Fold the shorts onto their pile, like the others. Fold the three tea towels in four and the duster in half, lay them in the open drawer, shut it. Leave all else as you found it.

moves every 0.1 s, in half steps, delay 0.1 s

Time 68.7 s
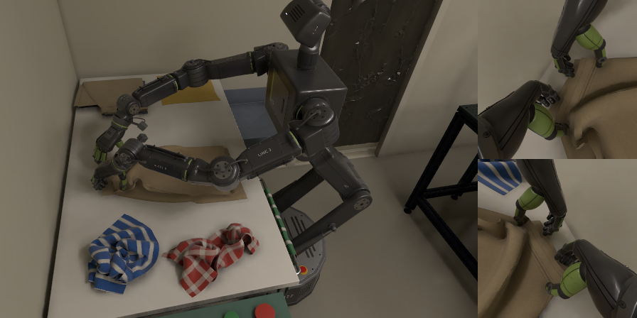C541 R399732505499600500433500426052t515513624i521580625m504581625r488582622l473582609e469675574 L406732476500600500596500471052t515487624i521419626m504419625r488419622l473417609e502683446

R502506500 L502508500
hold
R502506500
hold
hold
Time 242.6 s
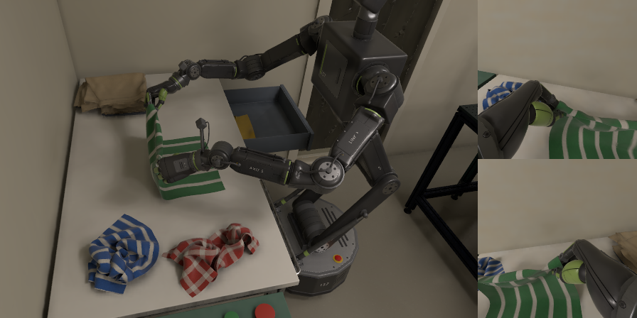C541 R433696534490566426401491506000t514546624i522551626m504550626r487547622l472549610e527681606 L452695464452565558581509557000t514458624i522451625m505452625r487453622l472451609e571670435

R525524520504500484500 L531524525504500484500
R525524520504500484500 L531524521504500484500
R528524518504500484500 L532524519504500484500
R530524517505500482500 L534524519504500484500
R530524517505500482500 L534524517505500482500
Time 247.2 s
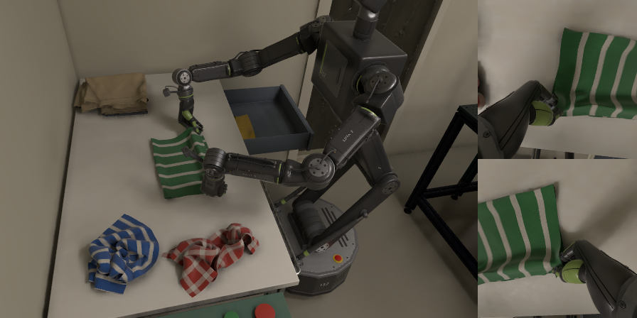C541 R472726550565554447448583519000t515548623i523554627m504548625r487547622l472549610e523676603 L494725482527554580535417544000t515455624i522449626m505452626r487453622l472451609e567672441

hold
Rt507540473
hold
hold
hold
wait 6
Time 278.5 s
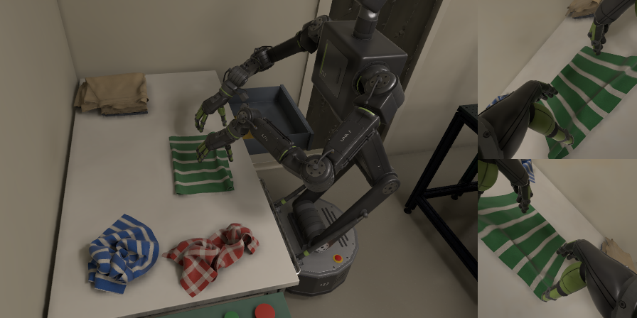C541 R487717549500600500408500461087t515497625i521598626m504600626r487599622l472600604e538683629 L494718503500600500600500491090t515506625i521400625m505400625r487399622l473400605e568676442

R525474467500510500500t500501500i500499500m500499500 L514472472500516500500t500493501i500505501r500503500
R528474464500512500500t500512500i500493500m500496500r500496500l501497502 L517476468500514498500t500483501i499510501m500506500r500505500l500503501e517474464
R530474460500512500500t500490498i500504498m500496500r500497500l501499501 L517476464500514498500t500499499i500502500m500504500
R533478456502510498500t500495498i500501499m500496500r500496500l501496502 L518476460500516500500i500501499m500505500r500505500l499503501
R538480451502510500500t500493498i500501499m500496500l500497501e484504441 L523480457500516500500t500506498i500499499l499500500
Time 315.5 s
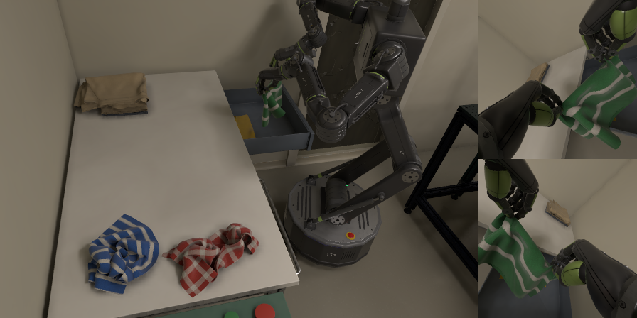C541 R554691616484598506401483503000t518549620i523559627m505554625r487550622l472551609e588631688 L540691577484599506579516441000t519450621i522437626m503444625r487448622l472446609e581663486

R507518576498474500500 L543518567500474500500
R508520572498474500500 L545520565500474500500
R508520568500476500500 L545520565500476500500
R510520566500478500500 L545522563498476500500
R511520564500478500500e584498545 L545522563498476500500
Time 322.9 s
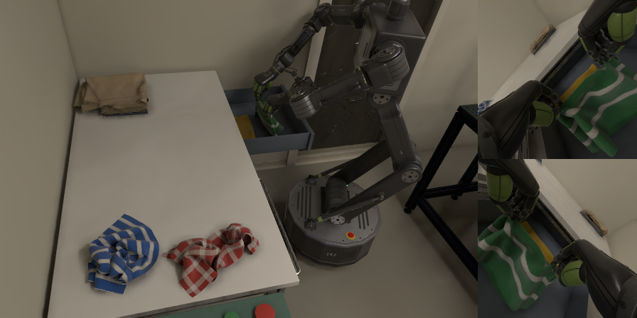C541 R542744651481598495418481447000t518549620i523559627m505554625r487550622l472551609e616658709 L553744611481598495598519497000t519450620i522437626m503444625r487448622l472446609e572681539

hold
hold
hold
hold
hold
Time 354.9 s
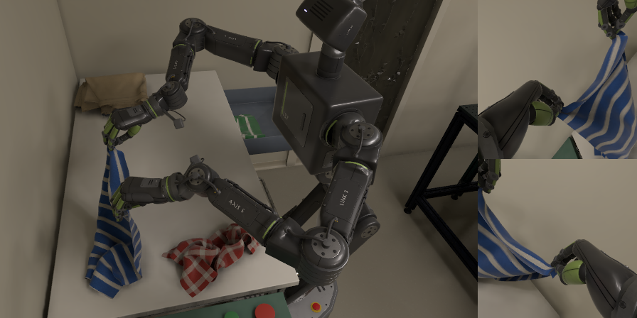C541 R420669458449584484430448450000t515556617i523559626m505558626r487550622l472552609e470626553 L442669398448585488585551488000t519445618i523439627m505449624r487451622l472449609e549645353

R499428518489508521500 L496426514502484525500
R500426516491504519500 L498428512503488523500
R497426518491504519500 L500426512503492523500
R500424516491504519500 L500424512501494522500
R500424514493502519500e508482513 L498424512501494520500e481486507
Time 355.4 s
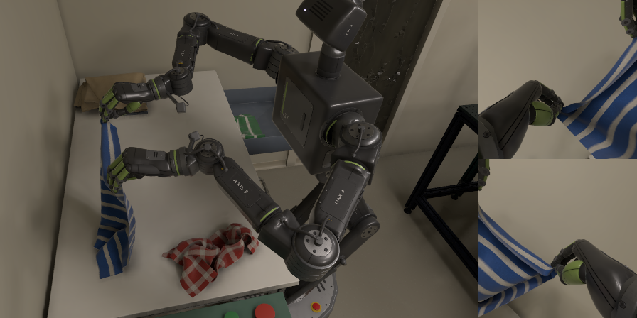C541 R419649463433572480439432460000t515557617i523559626m505558626r487550622l472552609e473623558 L440649401432571482573569500000t519445618i523439627m504449624r487451622l472449609e545646355

R500424512493502519500e508480511 L498424512503494521500e480484509
R498424512491502519500e509484509 L498422512503492523500e480486511
R498422512491502519500e507486507 L501422510501492522500
R498422512493502519500e507486507 L501422510501494522500
R501424510493502519500i497473487e506486503 L501422508501494522500
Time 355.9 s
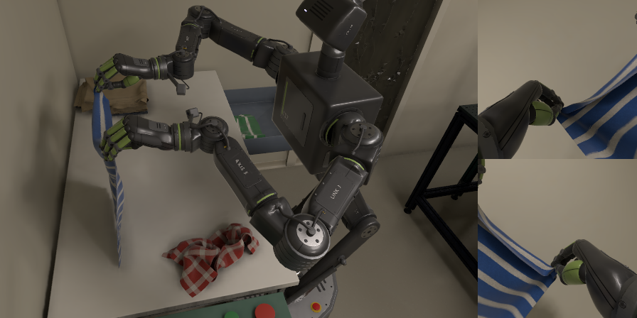C541 R417627466421557477452419467000t515557617i523558626m505558626r487550622l472552609e475619562 L439627404421557479557582505000t519445618i523439627m504449624r487451622l472449609e539642358

R501438506494502515500e504488501 L501436508502494516500
R501452504494502511500 L501456504502496512500
R502474502497502508500 L504476503501498508500
hold
hold
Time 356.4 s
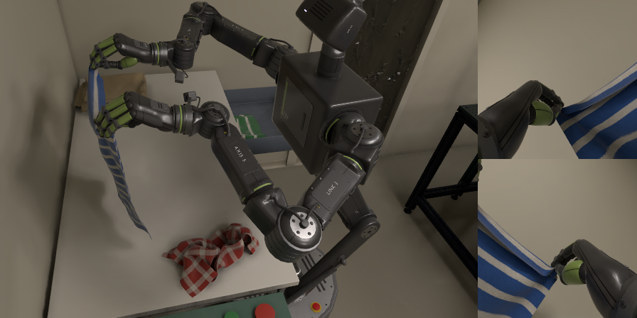C541 R417615467415547476460413471000t515557617i522559626m505558626r487550622l472552609e476616563 L438615406415547476547588508000t518444618i523439627m504449624r487451622l472449609e535639360

L502498500
hold
hold
hold
hold
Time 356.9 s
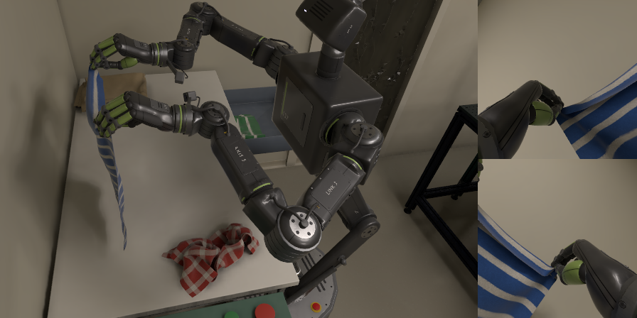C541 R417615467415547476460413471000t515557617i522559626m505558626r487550622l472552609e476616563 L438615406415547476547588508000t518444618i523439627m504449624r487451622l472449609e535639360

hold
hold
hold
hold
hold
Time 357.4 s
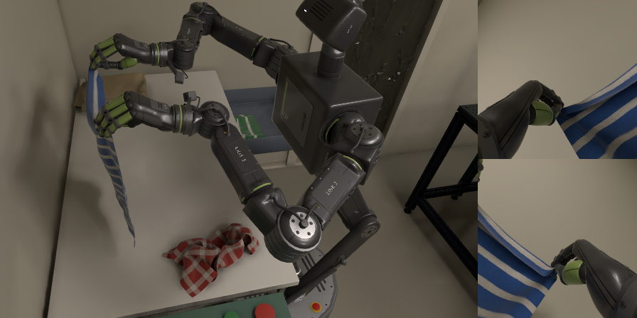C541 R417615467415547476460413471000t515557617i522559626m505558626r487550622l472552609e476616563 L438615406415547476547588508000t518444618i523439627m504449624r487451622l472449609e535639360

hold
hold
hold
hold
hold
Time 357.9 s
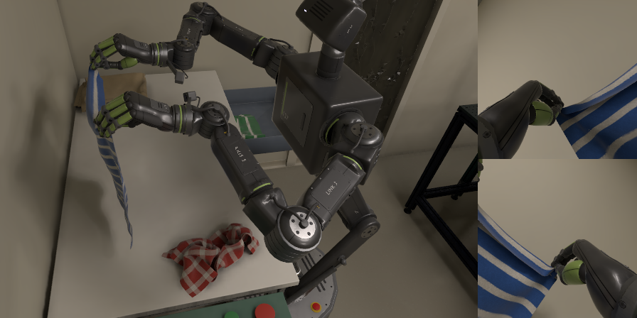C541 R417615467415547476460413471000t515557617i522559626m505558626r487550622l472552609e476616563 L438615406415547476547588508000t518444618i523439627m504449624r487451622l472449609e535639360

hold
hold
hold
hold
hold
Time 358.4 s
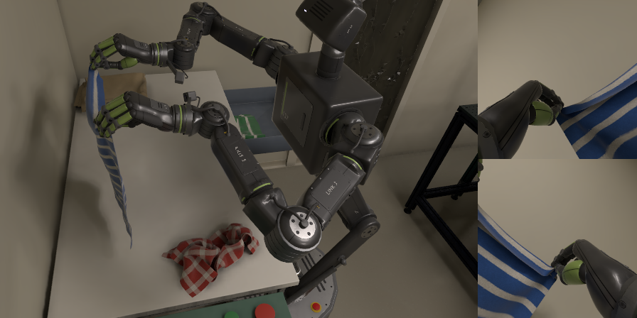C541 R417615467415547476460413471000t515557617i522559626m505558626r487550622l472552609e476616563 L438615406415547476547588508000t518444618i523439627m504449624r487451622l472449609e535639360

hold
hold
hold
hold
hold
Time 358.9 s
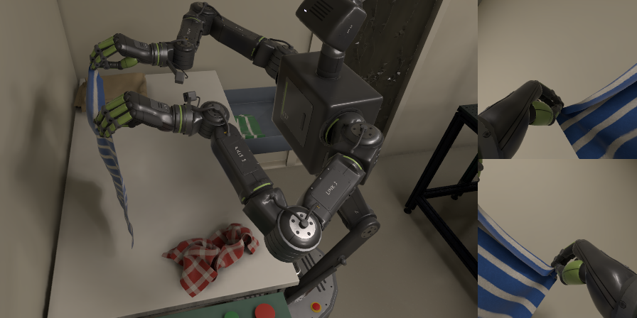C541 R417615467415547476460413471000t515557617i522559626m505558626r487550622l472552609e476616563 L438615406415547476547588508000t518444618i523439627m504449624r487451622l472449609e535639360

hold
hold
hold
hold
hold
hold
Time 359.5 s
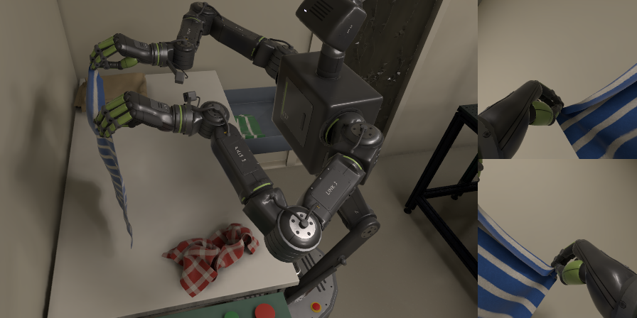C541 R417615467415547476460413471000t515557617i522559626m505558626r487550622l472552609e476616563 L438615406415547476547588508000t518444618i523439627m504449624r487451622l472449609e535639360

hold
hold
hold
B497497499
B489491498
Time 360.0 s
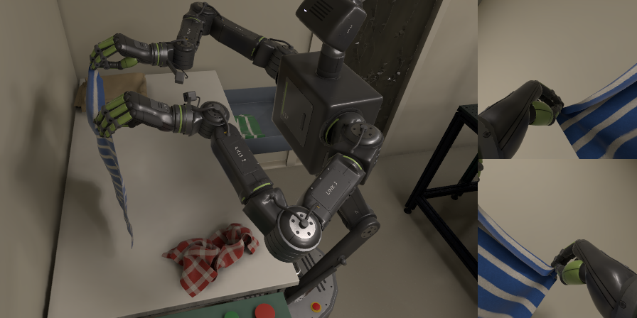C541 R417615467415547476460413471000t515557617i522559626m505558626r487550622l472552609e476616563 L438615406415547476547588508000t518444618i523439627m504449624r487451622l472449609e535639360

B480483497
B472475495
B465469494
B459465493
B454461492
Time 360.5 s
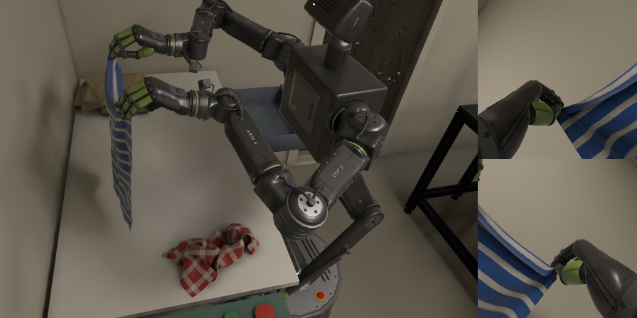C541 R426615487414547478460413472000t515557617i522559626m505558626r487550622l472552609e486616579 L446615425415547478547588507000t519444618i523439627m504449624r487451622l472449609e541639375

B452459492
B452458492
B452459492
B455461492
B460465493
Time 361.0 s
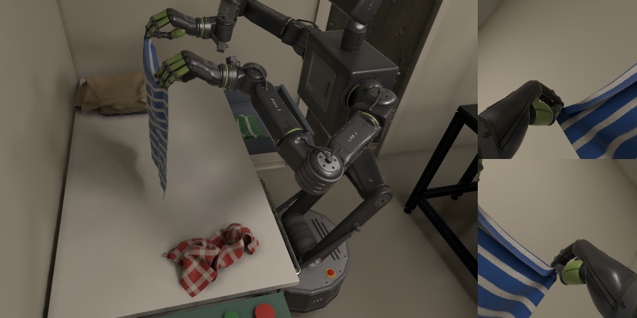C541 R444615521414547480459413473000t515557617i522559626m505558626r487550622l472552609e506616610 L462615459414547480547588506000t519444618i523439627m504449624r487451622l472449609e555639406

B465470494
B472476495
B480483496
B489491498
hold
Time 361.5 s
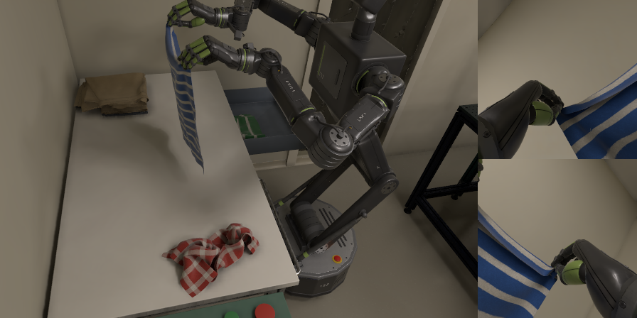C541 R455615543413546482459413474000t515557617i522559626m505558626r487550622l472552609e520616632 L472615479414547482547588505000t519444618i523439627m504449624r487452622l472449609e565639426

hold
hold
hold
hold
hold
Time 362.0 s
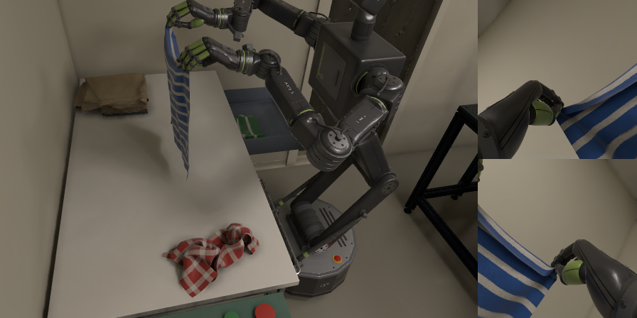C541 R454615541413547482458413474000t515557617i522559626m505558626r487550622l472552609e521616633 L471615478414547482547588505000t519444618i523439627m504449624r487451622l472449609e565639427

hold
hold
hold
hold
hold
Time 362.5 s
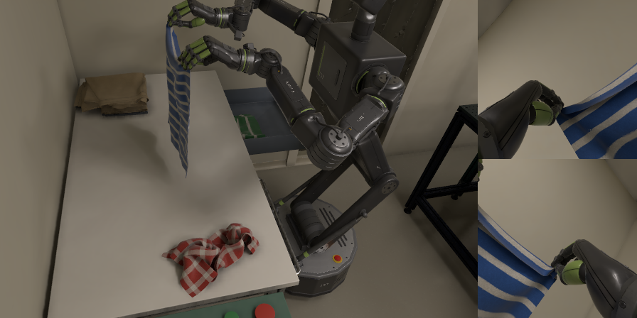C541 R455615542413547482458413474000t515557617i522559626m505558626r487550622l472552609e521616633 L472615479414547482547588505000t519444618i523439627m504449624r487451622l472449609e566639427

hold
L504496501
R508496501500500498500 L508496501500500498500
R516498504501500490500 L516498502501498492500
R525498506503500482500 L528498504503498482500
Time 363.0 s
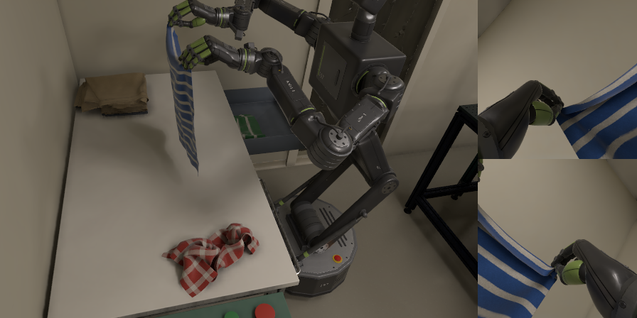C541 R456615542414548482457414474000t515557617i522559626m505558626r487550622l472552609e521616633 L473615479414548482548587505000t519444618i523439627m504449624r487451622l472449609e566639427

R537498510502500476500 L539498508505498477500
R543498510502500472500 L545498509506498473500
R543498510504500470500 L545500511504498470500
R543500510504500470500 L545500511504498470500
R543500510504500470500e515474506 L543502508504498470500e497464506
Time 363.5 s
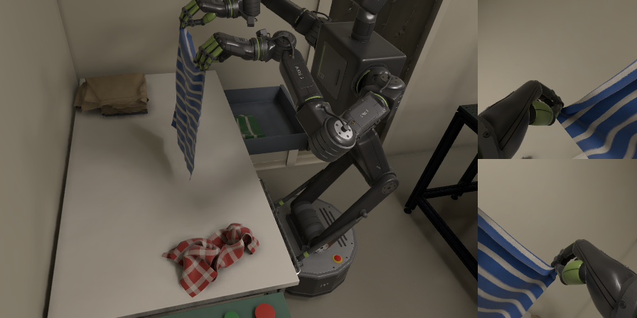C541 R466616545429568483437427472000t515557617i522559626m505558626r487550622l472552609e524611636 L484616481429568483567573510000t519445618i523439627m504449624r487452622l472449609e565632427

R537500508504500472500e514474504 L537502508504498472500
R529500506501500478500 L531500507503498478500
R519500505500500488500 L521498505502498488500
R510498503501500494500
L502498500500500498500
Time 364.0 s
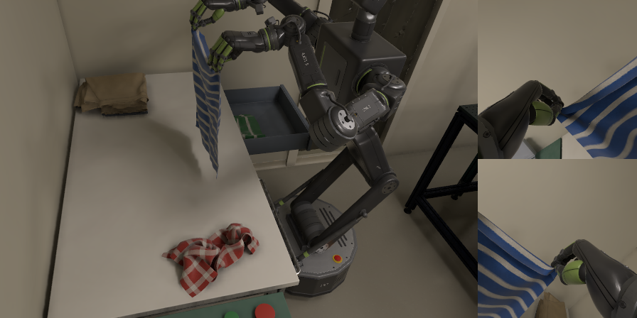C541 R474617547443581484425441470000t515557617i522559626m505558626r487550622l472552609e527606637 L492617483443580484580559513000t519445618i523439627m504449624r487452622l472449609e565626429

hold
hold
hold
hold
hold
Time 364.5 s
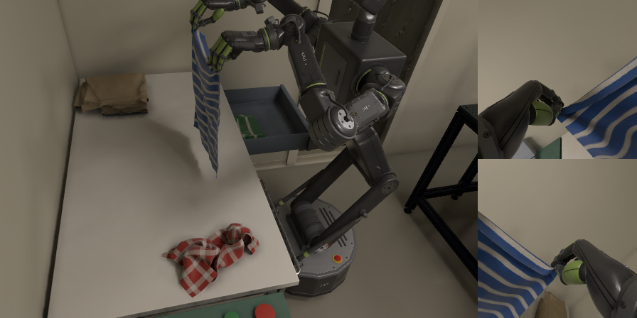C541 R474617547444581484424442470000t515557617i522559626m505558626r487550622l472552609e527606637 L492617483443581484580559513000t519445618i523439627m504449624r487452622l472449609e564625429

hold
hold
hold
hold
hold
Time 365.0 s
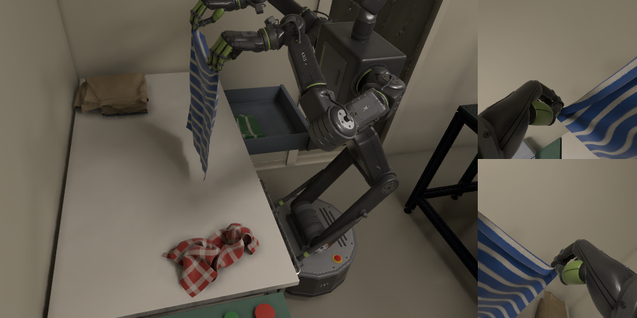C541 R474617547444581484424442470000t515557617i522559626m505558626r487550622l472552609e527606637 L492617483443581484580559513000t519445618i523439627m504449624r487452622l472449609e564625429

hold
hold
hold
hold
hold
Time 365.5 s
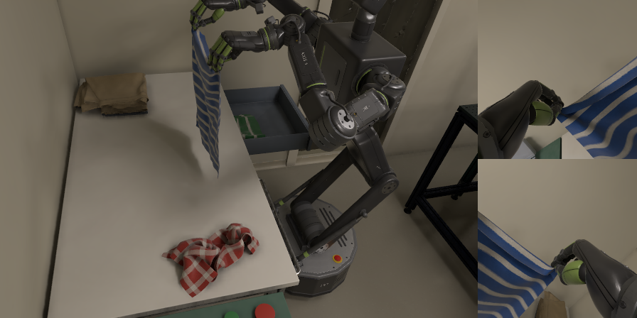C541 R474617547444581484424442470000t515557617i522559626m505558626r487550622l472552609e527606637 L492617483443581484580559513000t519445618i523439627m504449624r487452622l472449609e564625429

hold
hold
hold
hold
hold
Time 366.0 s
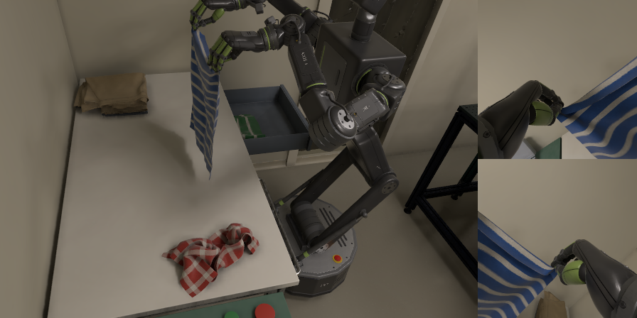C541 R474617547444581484424442470000t515557617i522559626m505558626r487550622l472552609e527606637 L492617483443581484580559513000t519445618i523439627m504449624r487452622l472449609e564625429

hold
hold
hold
hold
hold
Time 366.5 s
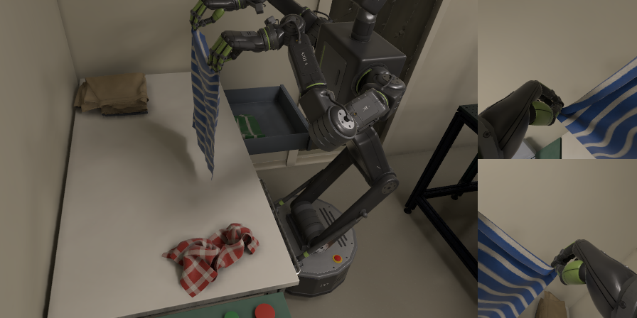C541 R474617547444581484424442470000t515557617i522559626m505558626r487550622l472552609e527606637 L492617483443581484580559513000t519445618i523439627m504449624r487452622l472449609e564625429

hold
hold
hold
hold
hold
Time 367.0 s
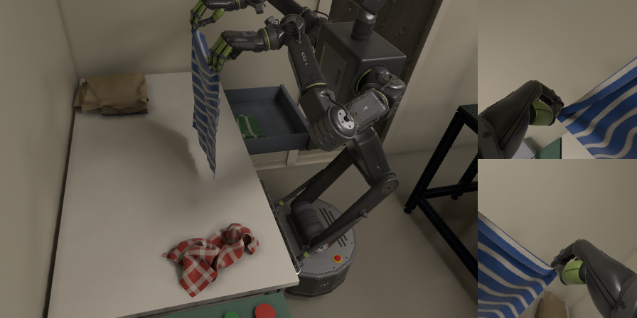C541 R474617547444581484424442470000t515557617i522559626m505558626r487550622l472552609e527606637 L492617483443581484580559513000t519445618i523439627m504449624r487452622l472449609e564625429

hold
hold
hold
hold
R487496494499500504500 L489496494500500502500
R469494489499500506500 L469492489499500506500
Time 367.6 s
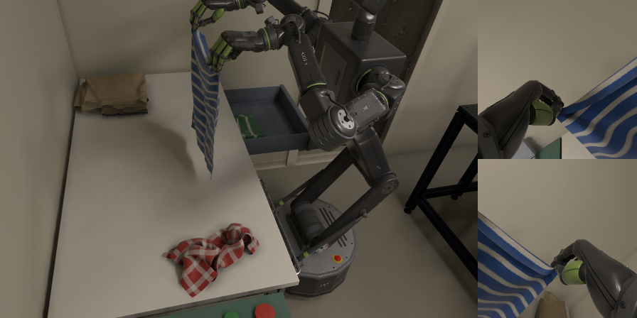C541 R474617547444581484424442470000t515557617i522559626m505558626r487550622l472552609e527606637 L492617483443581484580559513000t519445618i523439627m504449624r487452622l472449609e564625429

R450496485497500508500 L448490484499500508500
R434496480496500512500 L434490480499500510500
R428496479496500512500e480508473 L430490480498498512500
R430494480496500512500e480506471 L430490480498498514500
R432494480496502514500e478510469 L432490478496500514500
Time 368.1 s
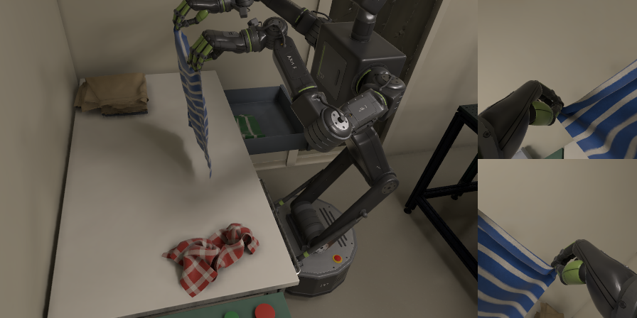C541 R458617542438576483429436471000t515557617i522558626m505558626r487550622l472552609e523608632 L476615479438576483576564513000t519445618i523439627m504449624r487452622l472449609e562628431

R432496478496502514500e477514466 L432492480496500514500
R431496478494500513500e477514464 L430494480498500514500
R428498479494500513500 L430496480498500514500
R428500479496500514500 L430498480496500514500
R430500480496500514500 L430498480496500514500e476506529
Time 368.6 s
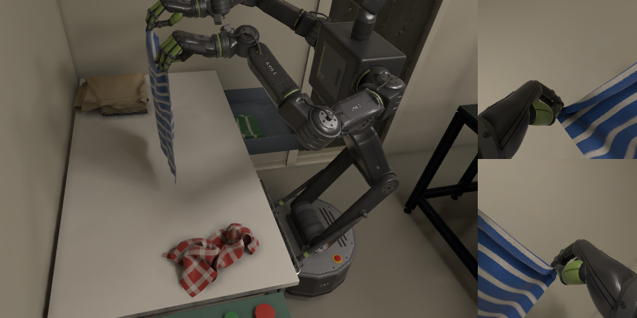C541 R438616536429568480436427475000t515557617i522558626m505558626r487550622l472552609e517612623 L456614473430568481568573511000t519445618i523439627m504449624r487452622l472449609e557631435

R432500480496500514500e478520454 L430498480498500514500e478502529
R432500480496500514500e477520448 L432498480498500514500
R431498478496500516500e478526444 L432500480496500514500
R429506477496500514500e479532436 L428506479496500514500
R428504479494500513500e482530431 L428502481496500514500
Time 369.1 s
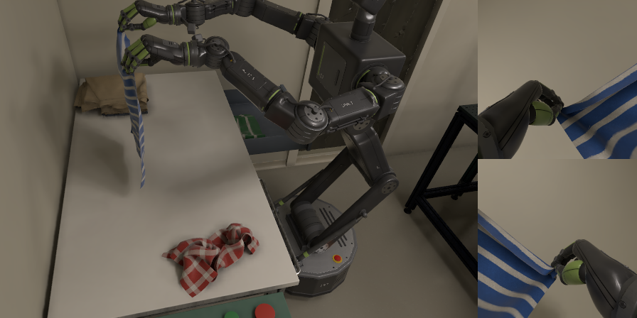C541 R417617531422559479446419477000t515557617i522558626m505559626r487550622l472552609e511617610 L435614467423560479559580509000t519444618i523439627m504449624r487452622l472449609e551632444

R432504480494500513500 L432504482498500514500
R448504484496500512500 L447502486498500512500
R465502489497500508500 L465504491497500508500
R484498496 L486498496499500506500
R500496500499502504500
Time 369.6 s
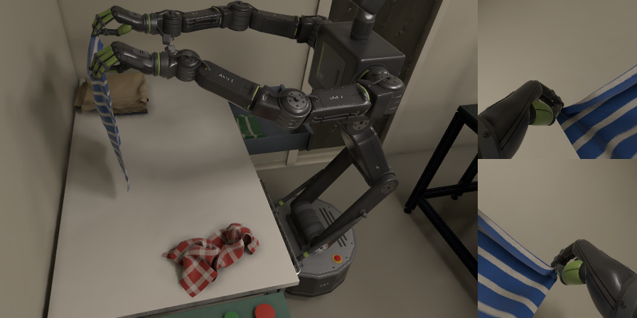C541 R400619526417551477453414479000t515557617i522558626m505559626r487550622l472552609e508624594 L417616462417551477551586507000t519444618i523439627m504449624r487452622l472449609e543631458

R506496501 L506496499
hold
R504496501500500500500
hold
hold
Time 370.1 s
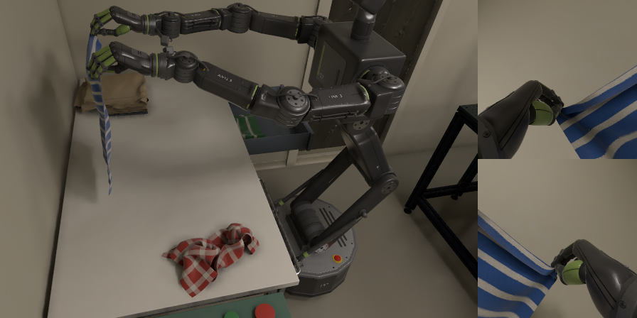C541 R399619526416550477454413480000t515557617i522558626m505559626r487550622l472552609e508625592 L417616462417550477550586507000t519444618i523439627m504449624r487452622l472449609e543631459

hold
R504496501
L508496499
hold
L508498499
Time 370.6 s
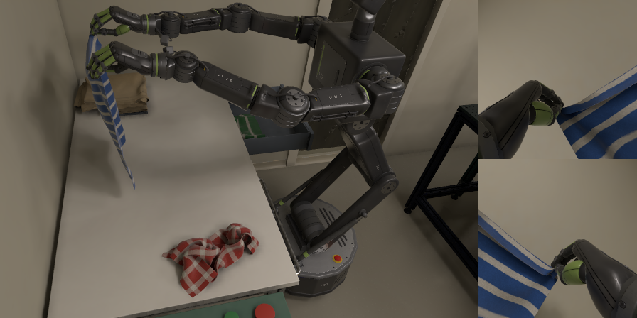C541 R399619526416550477454413480000t515557617i522558626m505559626r487550622l472552609e508625592 L417615462416550477550586507000t519444618i523439627m504449624r487452622l472449609e543632459

hold
hold
hold
hold
hold
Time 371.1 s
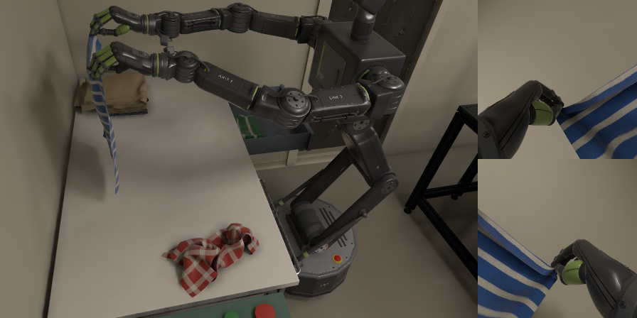C541 R399619526416550477454413480000t515557617i522558626m505559626r487550622l472552609e508625592 L418616462417550477550586507000t519444618i523439627m504449624r487452622l472449609e543632458

R504500501 L504500501
R502512500 L500510500
R498526500500500498500 L496526499500500498500
R498540500501500496500 L494542501501500496500
R500550500501500494500 L498550500501500496500
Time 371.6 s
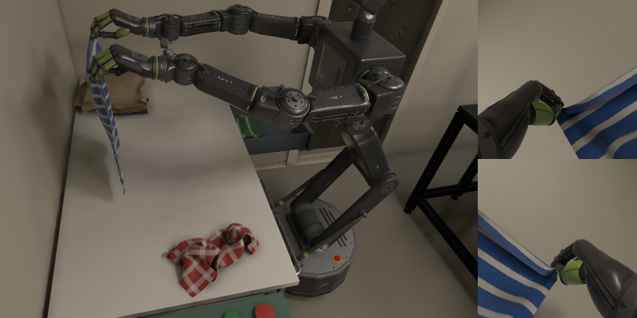C541 R399622526417550477454414480000t515557617i522558626m505559626r487550622l472552609e508627592 L417619462417551477551586507000t519444618i523439627m504449624r487452622l472449609e543633459

R510554503501500492500e497520504 L510552503501500494500
R521548505501500492500e498512516 L522548503501498492500
R537536510503500492500 L535538507501498490500
R549528513503500490500 L549528513501500490500e520520459
R556516516504500488500 L558516517503502490500e525514453
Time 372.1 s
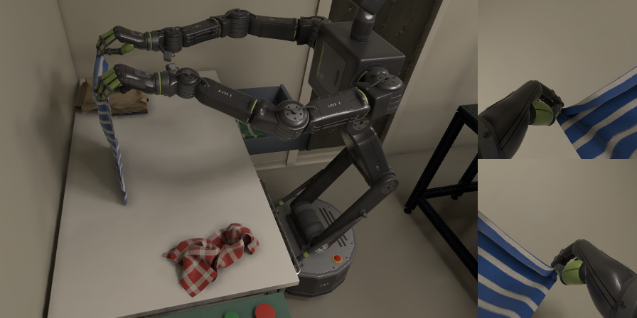C541 R402636527420556478448417478000t515557617i522558626m505559626r487550622l472552609e508631597 L419633463421557477556582508000t519444618i523439627m504449624r487452622l472449609e545641455

R558510515504500488500 L560512515503500490500e524512459
R558510515503500490500 L560510515503500490500e524508463
R555514514503500490500 L557512514503500490500
R550518515503500490500t506522484 L553518514501500490500
R549520513501500490500 L551522514501500490500
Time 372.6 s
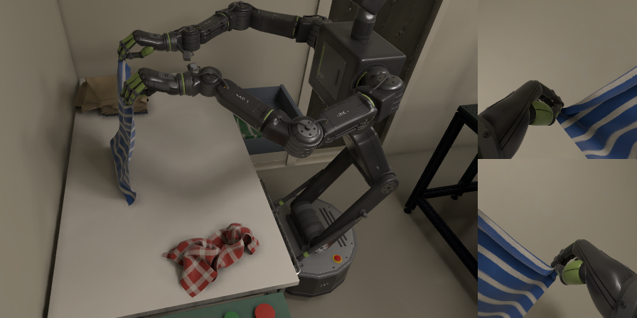C541 R417641531426564480440423476000t515557617i522558626m505559626r487550622l472552609e510629611 L435637467426564479563577510000t519445618i523439627m504449624r487452622l472449609e552644443

R545526513501500490500 L547526513503500490500
R543532512503500490500 L545532513503500490500
R543536510503498490500e507502521 L545538513503500490500e517512482
R543538510503500490500e506502517 L543540510501500490500
R541540510503500490500e506510517 L543542510501500490500
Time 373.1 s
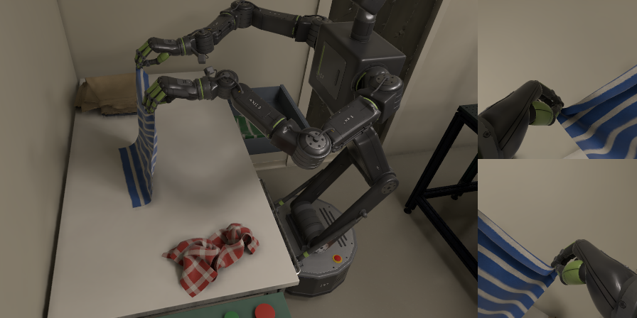C541 R429650534432571481434429474000t515557617i522558626m505559626r487550622l472552609e512630619 L448646471431570481569571512000t519445618i523439627m504449624r487452622l472449609e558649437

R539542510503500490500e504512513 L543542510503500490500
R539544512503500490500e506512515 L543546510503500490500
R541540510501500490500e506514515 L543542512501500490500
R543540510501500490500e506514515 L543542512501500490500
R543536512503500490500e504510513 L543538510503500490500
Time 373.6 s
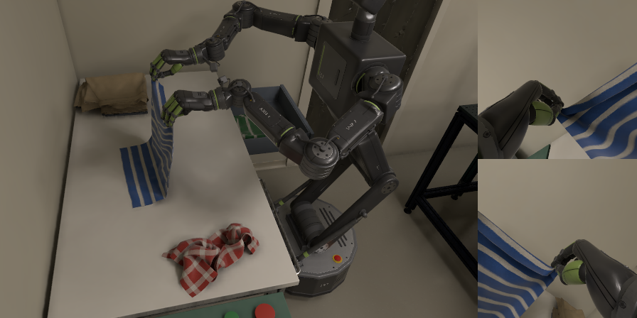C541 R440662537438577483428436473000t515557617i522558626m505559626r487550622l472552609e514633625 L460659474438576482575564513000t519445618i523439627m504449624r487452622l472449609e563653433

R541536512503500490500e504506513 L543540512504500488500
R541536512503500490500 L543538512501500490500
R543536510503500490500 L545538511501500490500
R543536510503500490500 L543536510504500488500
R541536510503500490500 L543538512504500488500
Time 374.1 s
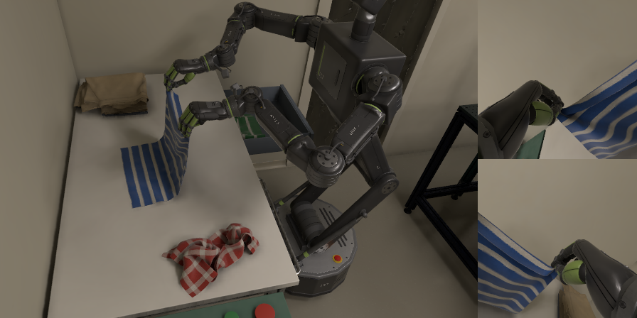C541 R452673540445582485423443471000t515557617i522558626m505559626r487550622l472552609e516636629 L472670477445582484581557515000t519445618i523439627m504449624r487452622l472449609e568658430

R541536510502500488500 L543538512503500490500
R543536512502500488500 L543538510503500490500
R543536512503500490500e505502509 L543538510501500490500
R543536510503500490500e503504505 L543538510502500488500
R541534510503500490500 L543538512504500488500
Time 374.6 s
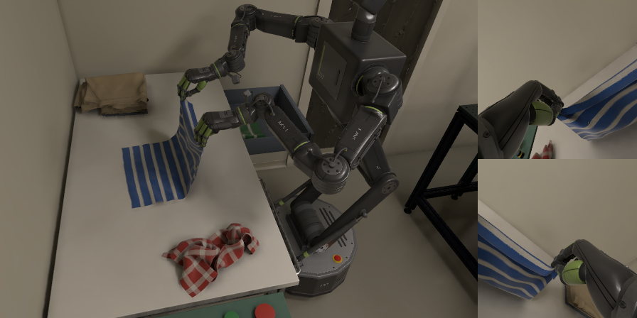C541 R463684544454588487418452470000t515557617i522558626m505559626r487550622l472552609e518639632 L483682481453587487586548517000t519445618i523439627m504449624r487452622l472449609e572663429

R541538512504500488500 L545538513503500490500e513510496
R543536512504500488500 L545540513501500490500
R543536510503500490500 L543538510501500490500
R543536510503500490500 L543538510503500490500
R543536512503500490500 L543538510503500490500
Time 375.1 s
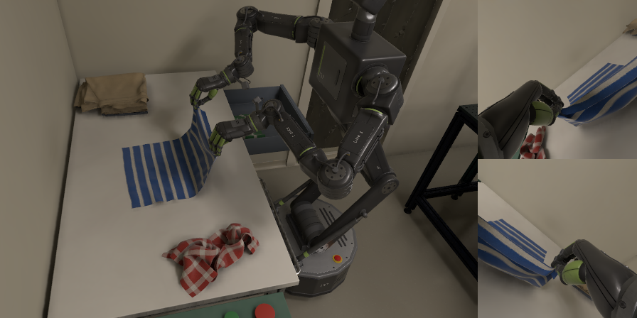C541 R475694547462592489413461469000t515557617i522558626m505559626r487550622l472552609e519642635 L495693484462592489590539518000t519445618i523439627m504449624r487452622l472449609e576667428

R543536512501500490500 L543538512501500490500
R541536512501500490500e505512505 L543538512501500490500
R541536510503500490500e502510500 L543538512504500488500
R543536510503500490500e502510500 L543538512504500488500
R543536510503500490500 L541536510501500490500
